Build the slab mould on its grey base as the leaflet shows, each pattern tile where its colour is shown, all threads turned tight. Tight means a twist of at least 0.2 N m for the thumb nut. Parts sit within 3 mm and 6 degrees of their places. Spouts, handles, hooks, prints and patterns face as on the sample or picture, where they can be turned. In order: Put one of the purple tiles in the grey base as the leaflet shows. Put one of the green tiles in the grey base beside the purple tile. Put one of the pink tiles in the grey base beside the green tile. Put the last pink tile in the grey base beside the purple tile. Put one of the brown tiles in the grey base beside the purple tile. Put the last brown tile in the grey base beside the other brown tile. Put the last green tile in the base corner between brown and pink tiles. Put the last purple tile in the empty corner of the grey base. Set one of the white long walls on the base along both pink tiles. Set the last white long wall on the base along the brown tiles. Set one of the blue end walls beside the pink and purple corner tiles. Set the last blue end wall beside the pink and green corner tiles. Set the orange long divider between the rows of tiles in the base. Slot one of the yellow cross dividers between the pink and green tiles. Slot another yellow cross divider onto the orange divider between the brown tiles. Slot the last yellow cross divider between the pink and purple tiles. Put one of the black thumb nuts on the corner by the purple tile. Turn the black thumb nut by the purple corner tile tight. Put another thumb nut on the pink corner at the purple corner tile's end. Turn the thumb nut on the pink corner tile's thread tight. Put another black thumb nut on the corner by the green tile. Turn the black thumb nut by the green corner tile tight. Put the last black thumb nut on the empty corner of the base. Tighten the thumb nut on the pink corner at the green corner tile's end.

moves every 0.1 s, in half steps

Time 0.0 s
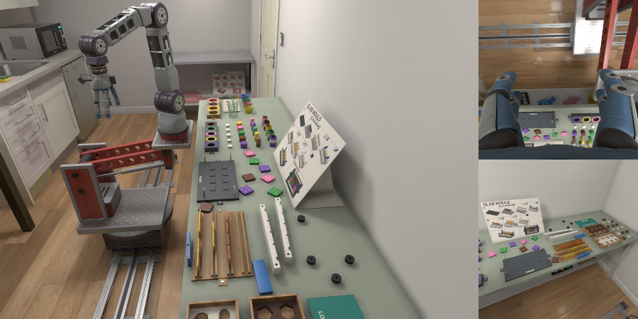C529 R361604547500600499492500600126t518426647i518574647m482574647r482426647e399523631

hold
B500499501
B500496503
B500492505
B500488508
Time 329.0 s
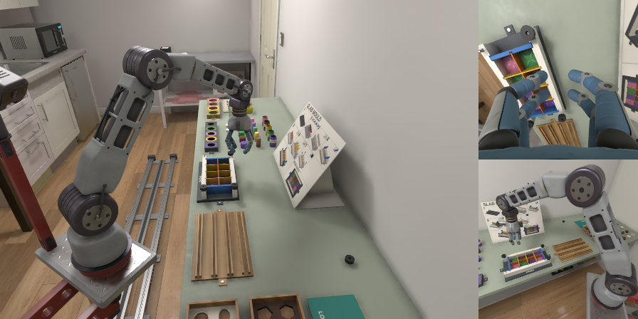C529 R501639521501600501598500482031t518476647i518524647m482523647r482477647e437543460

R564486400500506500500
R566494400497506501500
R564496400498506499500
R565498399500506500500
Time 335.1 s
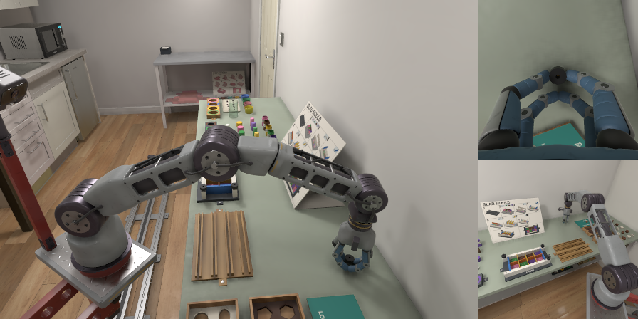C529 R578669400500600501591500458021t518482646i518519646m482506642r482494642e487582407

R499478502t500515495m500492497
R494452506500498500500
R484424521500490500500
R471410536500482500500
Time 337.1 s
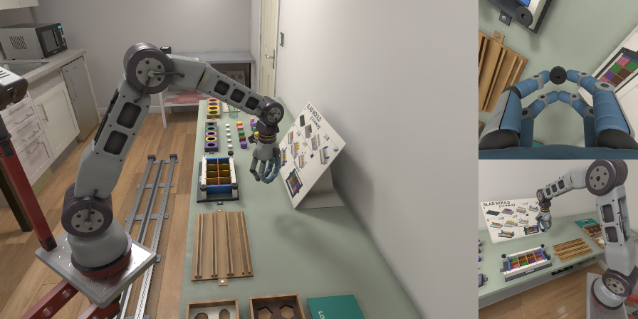C529 R521642473501600500575499566021t518482647i518519646m482506642r482494642e444538437

R428500590502460501500
R428498590502460501500
R428500590500458500500
R429500591500458500500
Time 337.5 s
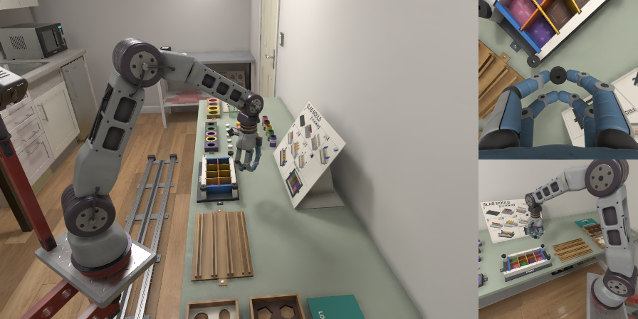C529 R506642492501600501553499585021t518482647i518519646m482506642r482494642e436536444

R429500591500458500500
R428500590502458501500
R428500590502460501500
R428502590500460500500
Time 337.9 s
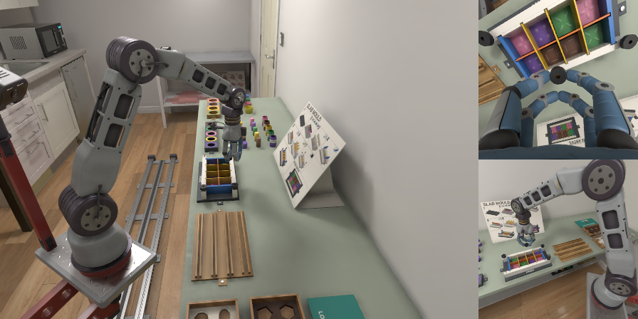C529 R492642510501600501526499596021t518482647i518519646m482506642r482494642e431536451

R428504593500458500500
R428506590499458502500
R429508591501458503500
R428512590502460501500
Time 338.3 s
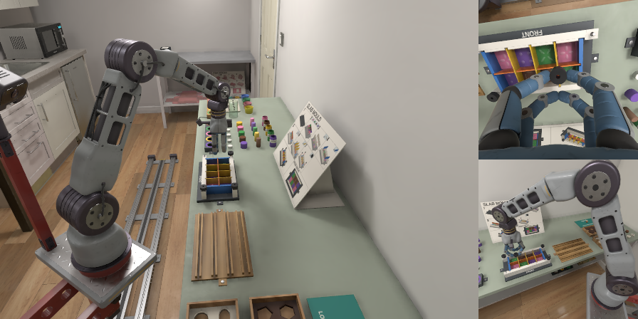C529 R477643529500600500497500600021t518482647i518519646m482506642r482494642e427539460

R429522591502460501500
R433530584500462500500
R450540562500472500500
R470540538502482501500
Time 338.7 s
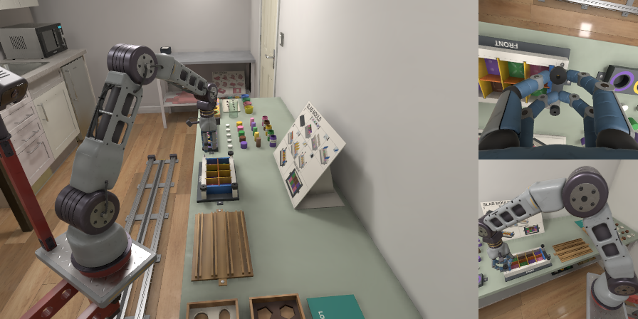C529 R465650544500600500474500597021t518482647i518519646m482506642r482494642e424543470

R487528516502492501500
hold
hold
hold
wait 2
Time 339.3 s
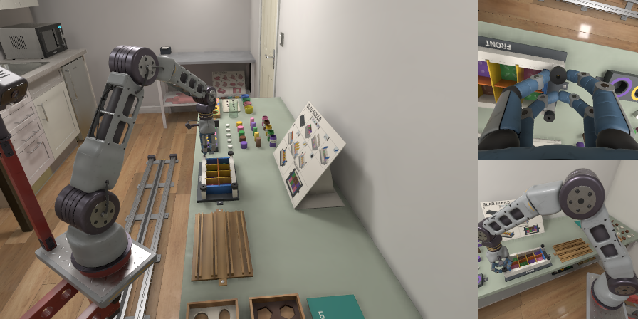C529 R464652545500600501472499596021t518482647i518519646m482506642r482494642e424545472

hold
R501504498
R501508498
R501516498
R500518500
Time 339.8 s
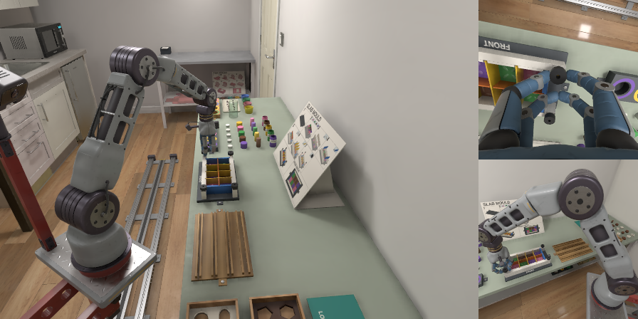C529 R464654545500600501472499596021t518482647i518519646m482506642r482494642e424545473

hold
R500504500
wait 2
R500504500500508500500t500508498i500489497m500496499r500504499
R501506498500516500500t500501500i500499500m500499500r500501500
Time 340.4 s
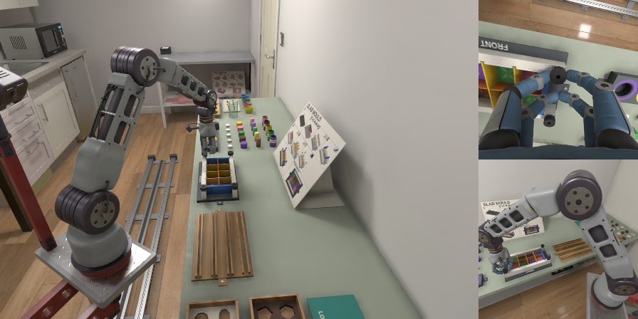C529 R464655545500600501474499597021t518482647i518519647m482506642r482494642e424545473

R500506496500526500500t500499500i500501500m500501500r500499500
R500504496500532500500
R499502497500524500500t500500499i500500499m500501499r500499499
R500502500500508500500t500499500i500501500m500501500
